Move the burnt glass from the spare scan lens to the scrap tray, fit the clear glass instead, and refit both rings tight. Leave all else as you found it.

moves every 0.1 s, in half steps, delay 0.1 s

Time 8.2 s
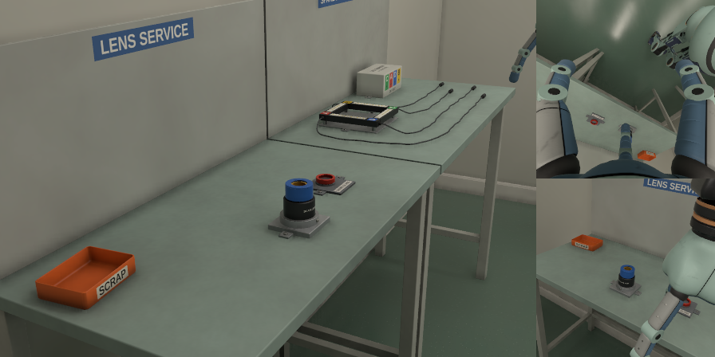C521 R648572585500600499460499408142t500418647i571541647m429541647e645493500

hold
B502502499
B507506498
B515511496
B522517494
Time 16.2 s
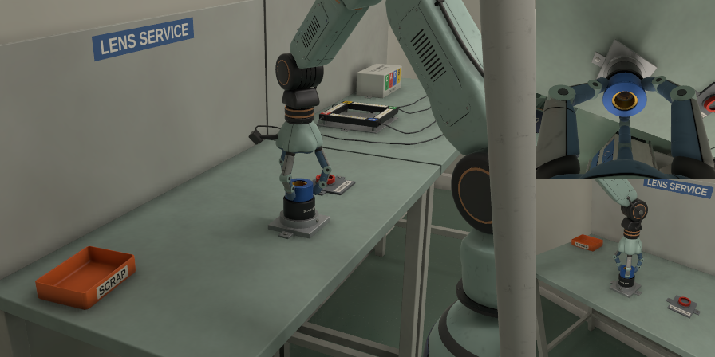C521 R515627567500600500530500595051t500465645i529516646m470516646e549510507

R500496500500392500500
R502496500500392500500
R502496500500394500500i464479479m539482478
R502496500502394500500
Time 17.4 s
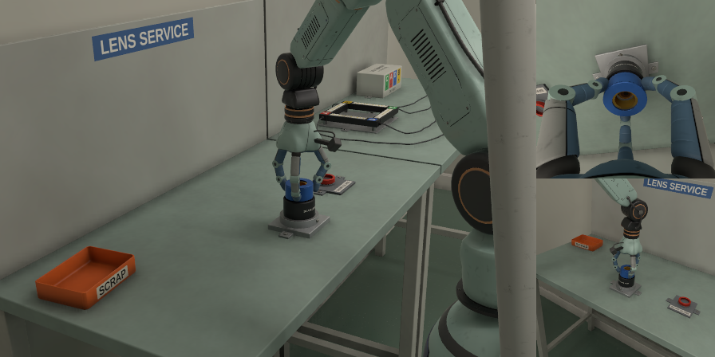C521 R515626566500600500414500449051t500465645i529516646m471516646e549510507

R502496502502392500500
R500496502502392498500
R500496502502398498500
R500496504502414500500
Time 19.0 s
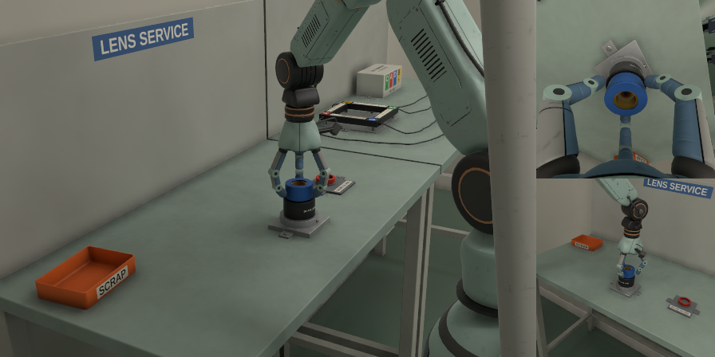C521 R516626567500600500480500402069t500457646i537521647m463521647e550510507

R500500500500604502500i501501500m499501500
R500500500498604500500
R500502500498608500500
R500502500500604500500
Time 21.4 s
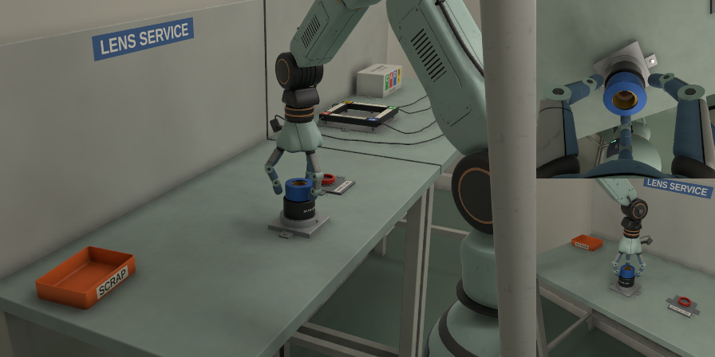C521 R516626567500600500600500502071t500456647i538522647m462522647e550510507

hold
hold
R500500500500498500500t500512500i489494500m510494500
Rt500505499i494497499m506496499
R500500500500498500500t500516496i480489494m520488494
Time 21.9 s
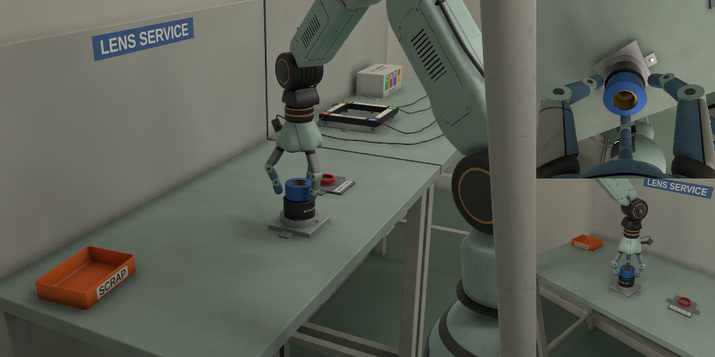C521 R516626567500600500600500502061t500462647i534519647m466520647e550510507

Rt500500499i496498500m505497500
Rt500503500i497498500m504498500
R500498500500496500500t500516496i481489493m520489493
R498500500500476500500t500529489i466481482m534481481
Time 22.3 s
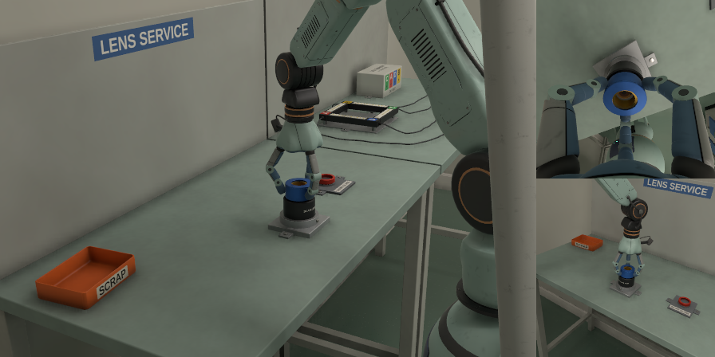C521 R516626567500600500600500503055t500463646i530517646m470517647e550510507

R500500500500450500500t500534484i461477475m540478474
R500500500500422500500t500531486i464478477m537479477
R500498500500404500500t500528488i466478480m535480480
R500498500500396500500t500527489i468479481m534481481
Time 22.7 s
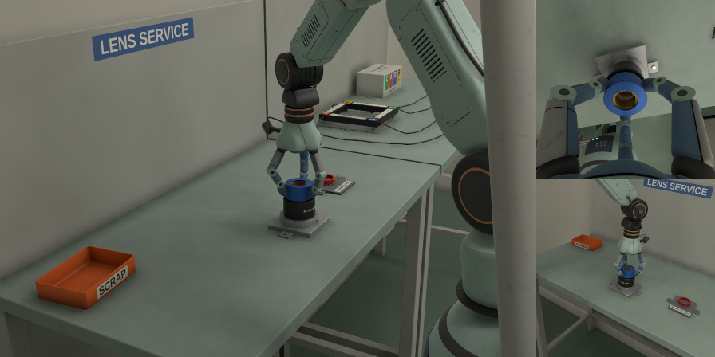C521 R516626567500600500593500537051t500466646i528518646m471517646e550510507

R500498500500394498500t500526490i468479482m533481482
R500498500500394498500i469479482m533482482
R500498500500394500500t500525490
R500498500500396500500i470480483m532482483
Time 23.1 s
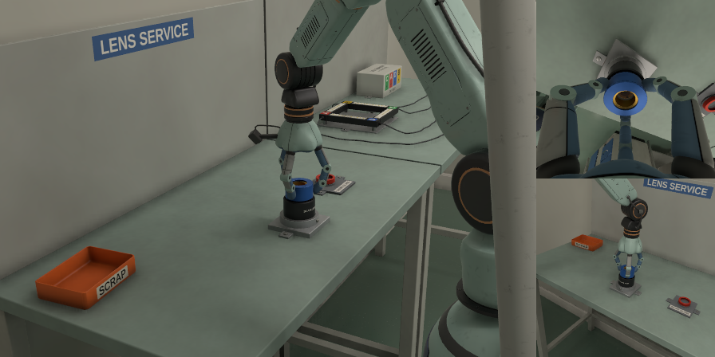C521 R516626567500600500538500592051t500466646i528517646m471517646e550510507

R500498500500394498500
R500498500502394498500
R502498500502394500500
R502498500500394500500
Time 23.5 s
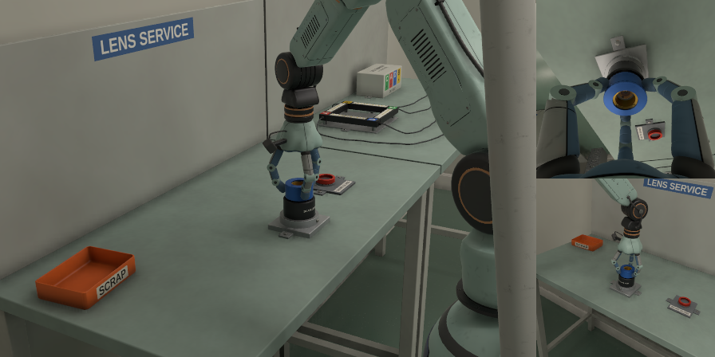C521 R515626567500600500451500587051t500466646i528517646m471517646e550509507

R500498500500394498500
R500498500502396498500
R502498500502394498500
R502498502502394498500
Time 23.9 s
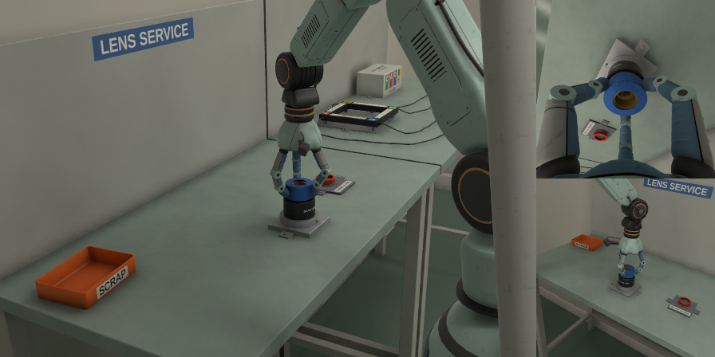C521 R515626567500600500403500526051t500466646i529517646m471517646e550510507

R500498502500394500500
R500498500500394500500
R502498502502394500500
R502498502502396500500
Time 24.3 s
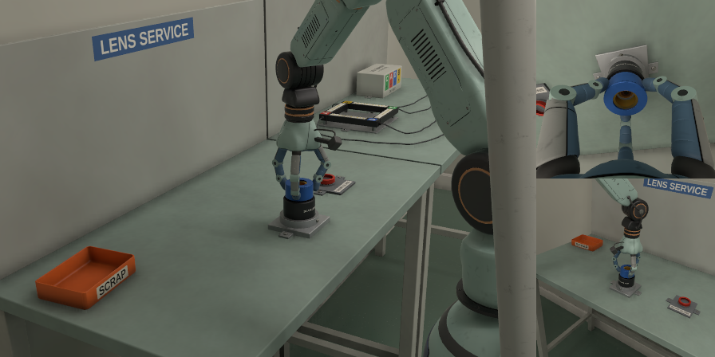C521 R515626567500600499414499448051t500466646i529517646m471517646e550510507

R500498502502396500500
R500498502502394500500
R500498502502398500500i470479483m532482483
R500498502502416500500
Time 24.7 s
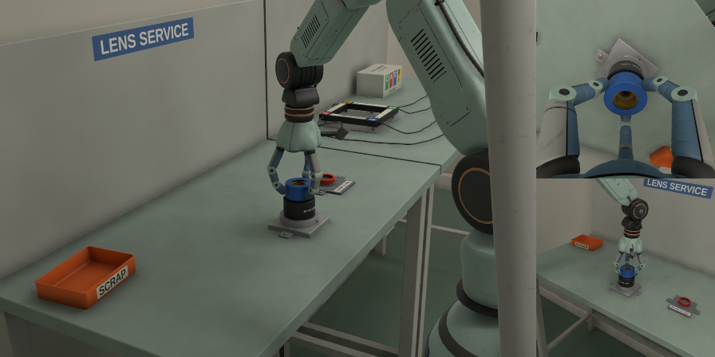C521 R516626567500600499477499403051t500466646i529518646m471517646e550510507

R500498502502436500500
R500498502502464500500
hold
R500498502500498502500
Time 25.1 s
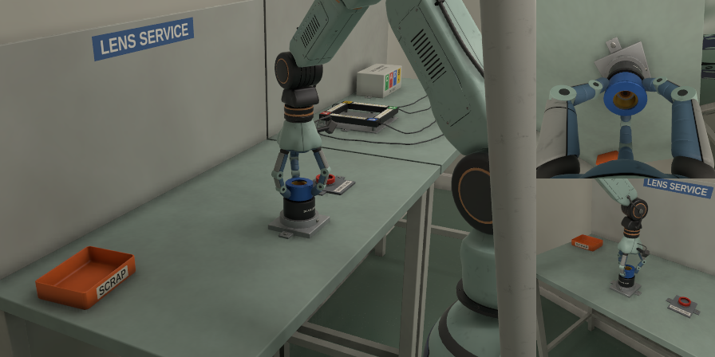C521 R516626567501600500516500401051t500466646i529517646m471517646e549510507

hold
hold
R500498502502504500500t500519494i477483489m525486489
Rt500506498i492494497m509495497
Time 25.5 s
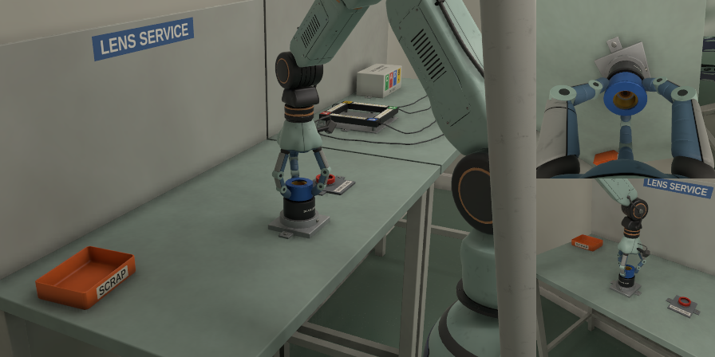C521 R516626567500600500517500401051t500466646i529517646m471517646e550510507

Rt500499500i501501500m499500500
R500500502500506502500t500497500i502502500m497501500
R500500500500526502500t500495500i504502500m496502500
R500500500500550500500t500491500i508504500m493503500
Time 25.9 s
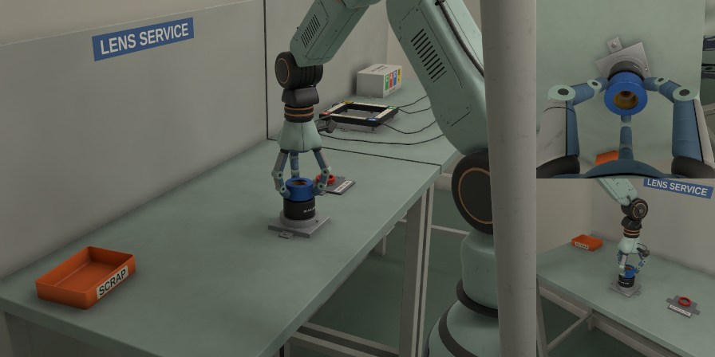C521 R516626567500600500512500401057t500463646i531519646m468519646e550510507

R500500500500576500500t500494500i507503500m493503500
R500500500500598502500i504502500m496502500
R500500500500604502500
R500500500498604500500
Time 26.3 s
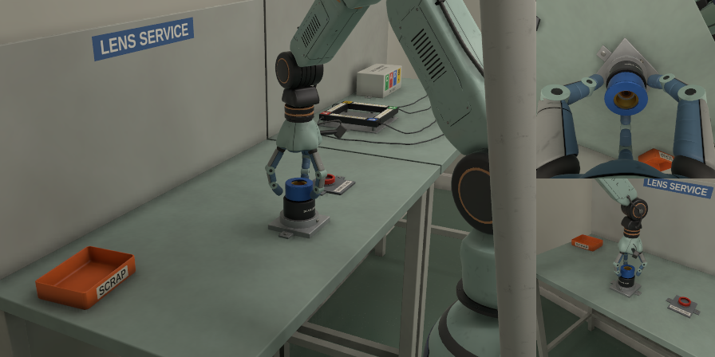C521 R516626567500600500452500412071t500456646i537522646m462522646e550509507

R500500500498606500500t500500501
R500500500500606502500
R500500500500604502500
R500500500500606500500
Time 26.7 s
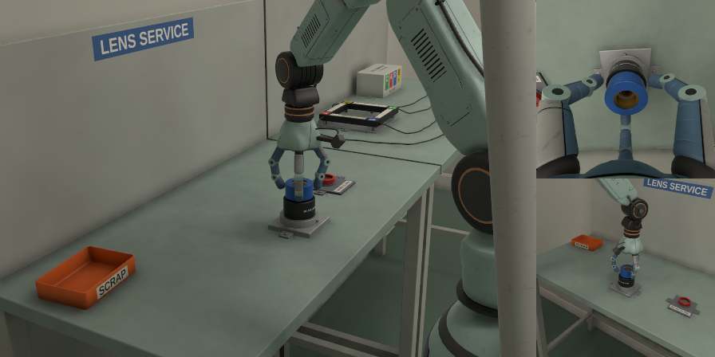C521 R516626567500600500404500473071t500456647i537522646m462522646e550509507

R500500500498606500500
R500500500498606502500
R500500500500606502500
R500500500500604500500
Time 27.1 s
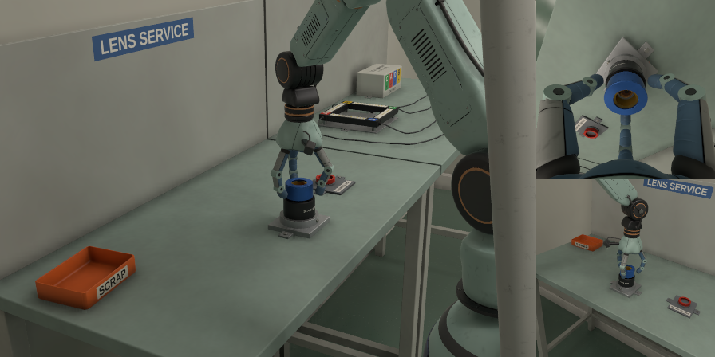C521 R516626567500600500414500550071t500456647i537522646m462522646e550510507

R500500500500606500500
R500500500500606502500
R500500500500606502500
R500500500498606502500
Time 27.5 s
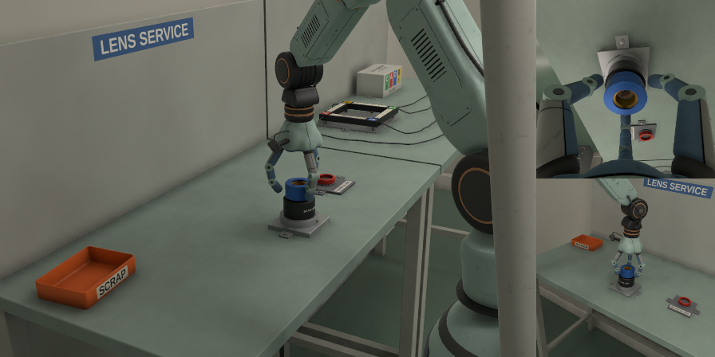C521 R516626567500600500466500594071t500456647i537522646m462522646e550509507

R500500500498606500500
R500500500500606500500
R500500500500604500500
R500500500500604502500
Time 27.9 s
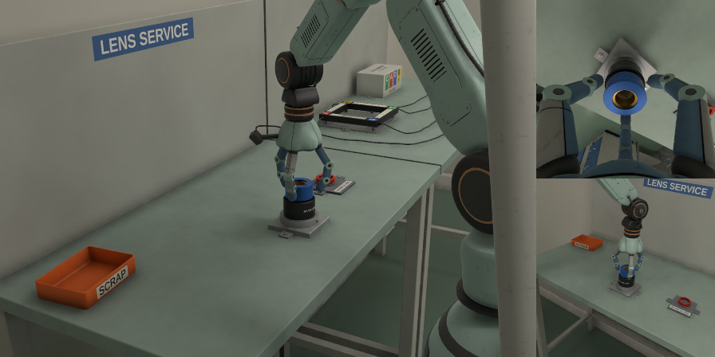C521 R516626567500600500554500584071t500456647i537522646m462522646e550510507

R500500500500604502500
R500500500500602500500
R500500500500586500500
R500500500500564500500
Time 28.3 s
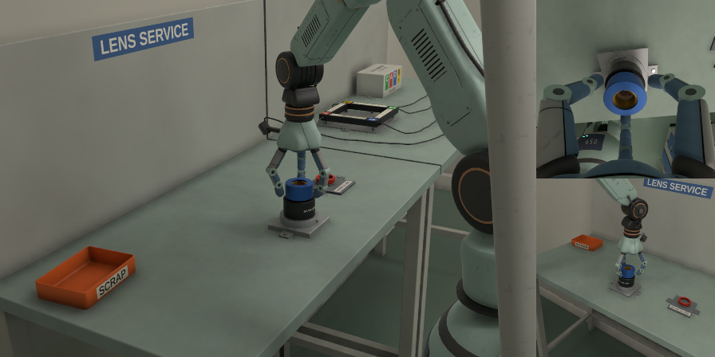C521 R516626567500600500597500523071t500456647i537522646m462522646e550510507

R500500500500534500500
R500500500500512500500
hold
hold
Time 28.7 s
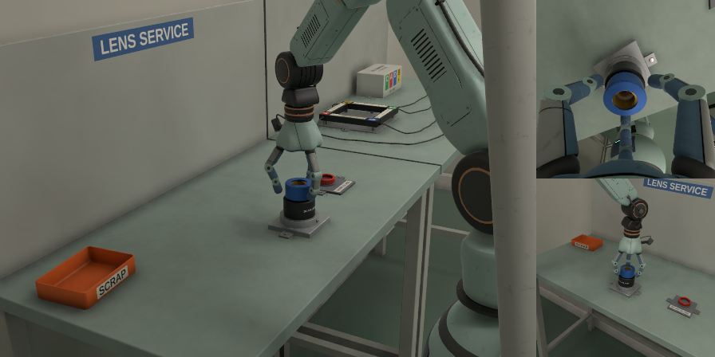C521 R516626567500600500600500501071t500456647i537522646m462522646e550510507

R500500500500498500500t500506500i496497501m505497501
R500500500500496500500t500512500i490494501m510494501
Rt500502500i499499500m501499500
Rt500510497i487492496m513493496
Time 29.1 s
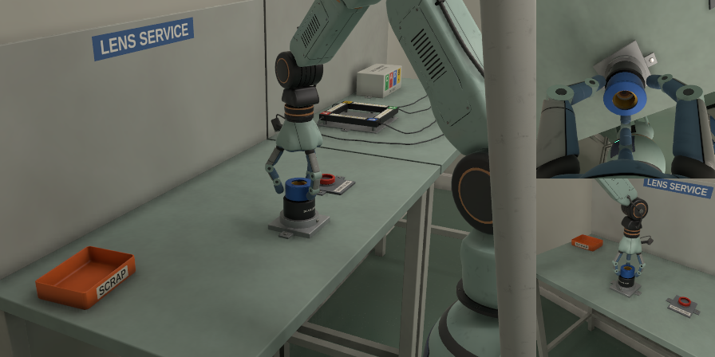C521 R516626567500600500600500503058t500464647i532519647m468519647e550510507

Rt500520493i476486490m525485489
R500500500500496500500t500532487i464479480m537478479
R500498500500476500500t500534485i462478477m539477476
R500498500500450500500t500532485i464479478m538478477
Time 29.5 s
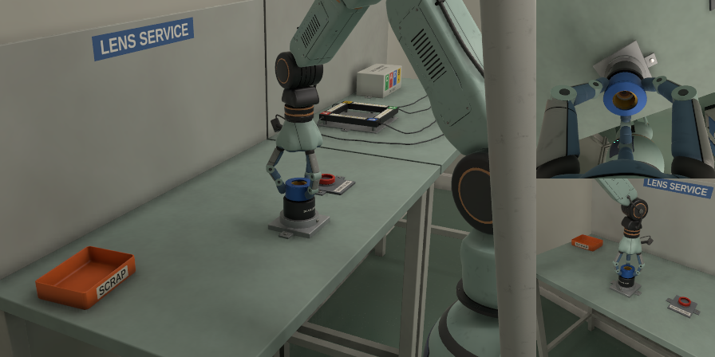C521 R516626567500600500600500506051t500466646i528517645m470517646e550510507

R500498500500424500500t500530486i466480480m536479479
R500498500500406500500t500529488i468481482m535479481
R502498500500396500500t500528488m534479481
R502498500502394498500i469481483m533480482
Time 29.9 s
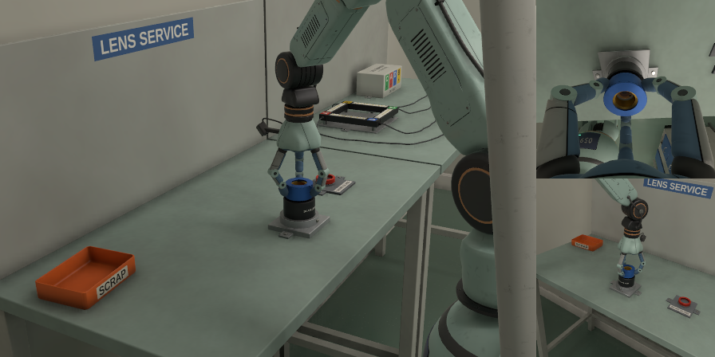C521 R515626567500600500578500562051t500466646i528517645m470518646e550510507

R502498500502394498500t500527489
R502498500500396500500
R502498500500394500500
R502498500500392498500
